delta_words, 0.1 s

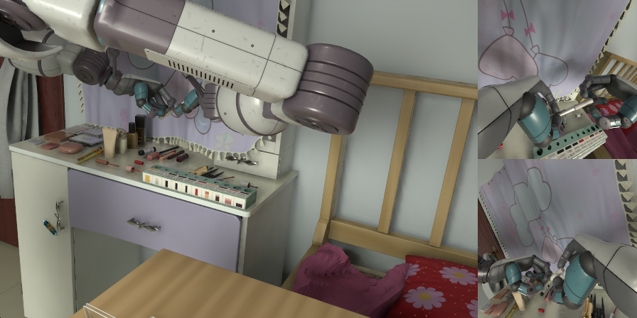R -134 317 1336, -66 54 52, 42 -31 85, 10, tips 24 36 133, 26 80 135, 9 54 92. L -184 360 1371, 63 64 -44, -57 0 -82, 0, tips 25 -44 134, 28 -69 136, 9 -56 78. Base. Camera 551, 3 33 94, 100 -8 0

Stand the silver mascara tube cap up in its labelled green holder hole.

R away 1 tipaway 6 ccw 4 tipright 3 open 1t500499500i500500500m500501500 L right 0t501489495i502511493m500500500 B500500500
